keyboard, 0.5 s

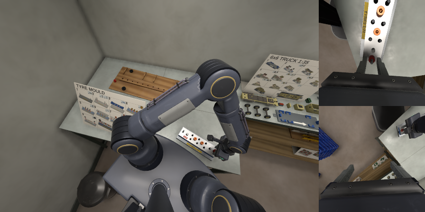R 557 420 -12, 0 100 0, -62 0 78, 110. L 314 724 109, 0 100 0, 50 0 87, 29. Base. Head 35 61. Camera 1577, 0 88 48, 100 0 0

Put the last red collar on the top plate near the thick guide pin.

L> a46 r43 w45
